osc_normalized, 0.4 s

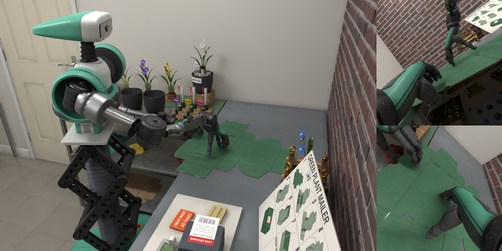R 533 6 872, -4 -8 -100, 56 82 -9, 96, tips 15 -13 123, 21 104 125, 4 104 125, -13 107 122, -28 101 104. L 451 165 859, 65 -31 -69, -63 29 -72, 42, tips 15 -18 124, 21 -74 125, 4 -75 125, -13 -76 122, -27 -78 109. Base. Camera 410 -1271 1650, 0 89 -45, 100 -2 -4

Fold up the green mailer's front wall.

[0.003, 0.001, 0.001, 0.000, 0.000, 0.000, -1.00, 0.000, 0.000, 0.000, 0.000, 0.000, 0.000, 0.001, 0.015, 0.003, 0.000, 0.000, 0.000, 0.000, 0.000, 0.000, 0.016, -0.001, -0.009, 0.000, 0.000, 0.000, 0.13, 0.000, 0.000, 0.000, 0.000, 0.000, 0.000, 0.000, 0.000, 0.000, 0.000, 0.000, 0.000, 0.000, 0.000, 0.000, 0.000, 0.000, 0.000]
